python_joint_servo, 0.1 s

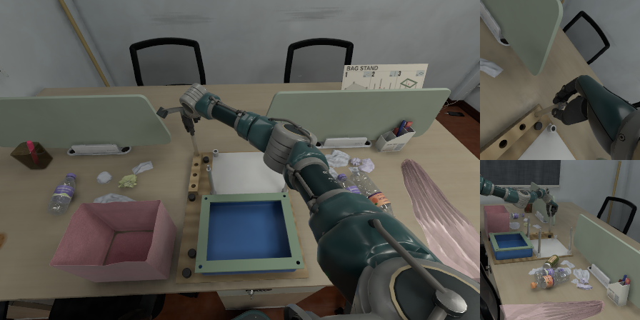R joints 69 20 -66 51 47 -56 30, 769 -108 935, 1 0 -100, 100 6 1, 9, tips 16 32 125, 24 55 125, 6 58 126, -10 41 63, -21 39 57. Torso joints 751. Base. Head -24 49. Camera 127 -35 1469, 60 -27 -76, -41 -91 0
arm.servo_j([1.205, 0.341, -1.159, 0.899, 0.814, -0.976, 0.529])
arm.gripper.move(0.009)
arm.move_thumb(0.016, 0.032, 0.125)
arm.move_index(0.024, 0.055, 0.125)
arm.move_middle(0.006, 0.058, 0.126)
arm.move_ring(-0.010, 0.041, 0.063)
arm.move_little(-0.021, 0.039, 0.057)
torso.move(0.751)
base.move(0.000, 0.000, 0.000)
head.move(-0.419, 0.854)

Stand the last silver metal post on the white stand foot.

arm.servo_j([1.238, 0.354, -1.148, 0.933, 0.829, -1.028, 0.528])
arm.gripper.move(0.000)
arm.move_thumb(0.015, 0.037, 0.124)
arm.move_index(0.024, 0.053, 0.124)
arm.move_middle(0.006, 0.054, 0.125)
arm.move_ring(-0.010, 0.041, 0.061)
arm.move_little(-0.021, 0.040, 0.056)
